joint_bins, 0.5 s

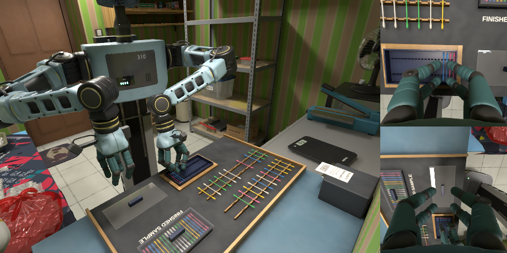R joints 75 45 -71 99 -100 99 40, 490 -192 145, 0 0 -100, -98 -21 0, 26, tips 19 -21 131, 19 21 131, -19 21 131, -19 -21 131. L joints 92 14 -109 103 -110 76 17, 444 2 59, 29 7 -96, 23 -97 0, 9, tips 19 13 131, 19 -12 131, -19 -12 131, -19 12 131. Torso joints 712. Base. Camera 986 -249 492, -78 45 -43, 51 86 -4

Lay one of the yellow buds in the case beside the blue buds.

128 128 128 128 128 128 128 60 128 128 128 128 128 128 128 128 128 128 128 128 129 127 120 91 107 113 102 21 128 128 128 128 128 128 128 128 128 128 128 128 128 128 128 128
